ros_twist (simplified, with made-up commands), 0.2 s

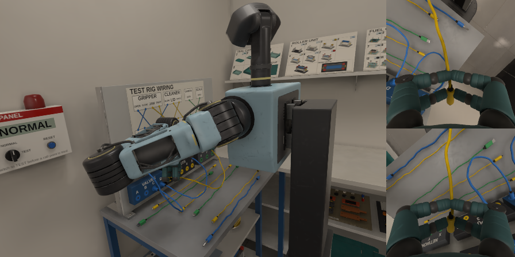R 394 -193 226, 2 -1 -100, 51 86 0, 0, tips 19 -5 106, 19 5 106, -19 12 107, -19 -11 106. L 338 148 223, 0 1 -100, -54 84 1, 0, tips 19 5 106, 19 -5 106, -19 -11 107, -19 11 107. Base. Camera -187 670 602, 60 -77 -23, -80 -60 -8

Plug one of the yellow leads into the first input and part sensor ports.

right_twist: {linear: {x: 0.096, y: 0.176, z: 0.024}, angular: {x: 0.00, y: -0.03, z: 0.65}}
right_gripper: {position: 0.000}
right_thumb: {thumb_x: 0.000, thumb_y: 0.000, thumb_z: 0.000}
right_index: {index_x: 0.000, index_y: 0.000, index_z: 0.000}
right_middle: {middle_x: 0.000, middle_y: 0.000, middle_z: 0.000}
right_ring: {ring_x: 0.000, ring_y: 0.000, ring_z: 0.000}
left_twist: {linear: {x: 0.124, y: -0.022, z: 0.059}, angular: {x: -0.02, y: -0.02, z: -0.65}}
left_gripper: {position: 0.000}
left_thumb: {thumb_x: 0.000, thumb_y: 0.000, thumb_z: 0.000}
left_index: {index_x: 0.000, index_y: 0.000, index_z: 0.000}
left_middle: {middle_x: 0.000, middle_y: 0.000, middle_z: 0.000}
left_ring: {ring_x: 0.000, ring_y: 0.000, ring_z: 0.000}
cmd_vel: {linear: {x: 0.000, y: 0.000}, angular: {z: 0.00}}
